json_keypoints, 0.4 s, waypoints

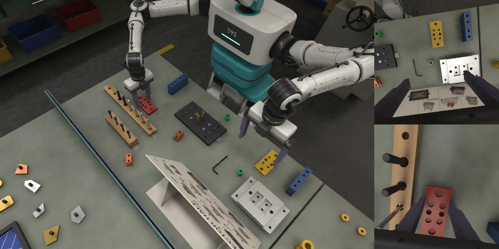R 495 -207 15, 0 1 -100, -100 0 0, 56. L 435 393 261, 0 0 -100, 0 100 0, 128. Base. Camera 893 542 983, -39 -42 -82, -74 67 1
{"right": {"points": [494.4, -208.1, 134.9, 533.0, -207.5, 15.0, 456.7, -207.5, 14.8]}, "left": {"points": [434.5, 393.1, 380.9, 434.5, 467.1, 260.9, 434.7, 319.1, 260.9]}, "base": [0.0, 0.0, 0.000]}

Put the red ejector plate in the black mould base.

{"right": {"points": [494.6, -207.7, 189.4, 527.9, -207.1, 69.5, 461.9, -207.2, 69.3]}, "base": [0.1, 0.0, 0.000]}
